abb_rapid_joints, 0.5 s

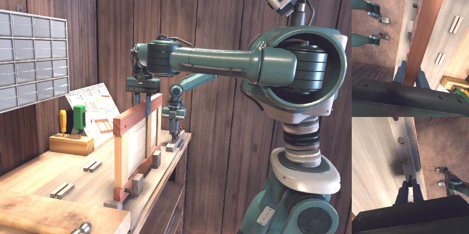R joints 79 65 -108 80 90 -61 -73, 455 -453 853, 2 0 -100, -100 2 -2, 12. L joints 91 -3 -90 64 91 -90 -24, 496 -74 1035, 0 0 -100, 100 -2 0, 24. Torso joints 463. Base. Camera 191 906 1279, 18 -95 -24, -98 -20 5
T_ROB_R: MoveAbsJ [79.0,65.5,-108.2,80.1,89.8,-60.7,-73.2], vmax, fine, tool0;
T_ROB_R: g_MoveTo 12.2;
T_ROB_L: MoveAbsJ [90.9,-2.7,-90.5,64.0,91.1,-89.9,-24.2], vmax, fine, tool0;
T_ROB_L: g_MoveTo 23.9;
Set_torso [463.3];
Set_base [0.0,0.0,0.0];

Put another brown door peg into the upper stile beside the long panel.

T_ROB_R: MoveAbsJ [79.6,73.6,-106.2,107.8,66.7,-50.4,-51.0], vmax, fine, tool0;
T_ROB_R: g_MoveTo 0.0;
T_ROB_L: MoveAbsJ [90.9,-2.7,-90.5,64.0,90.9,-89.7,-24.1], vmax, fine, tool0;
T_ROB_L: g_MoveTo 0.3;
